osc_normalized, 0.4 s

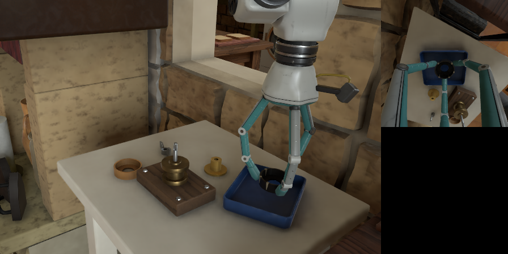R 620 -230 807, 0 0 -100, -99 15 0, 48, tips 0 -30 199, 27 15 199, -26 15 199. Base. Camera 162 -510 1130, 62 67 -41, 75 -66 4

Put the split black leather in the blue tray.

[0.003, 0.007, -0.045, 0.000, 0.000, 0.000, 0.62, 0.000, 0.000, 0.000, 0.000, 0.000, 0.000, 0.000, 0.000, 0.000, 0.000, 0.000, 0.000]
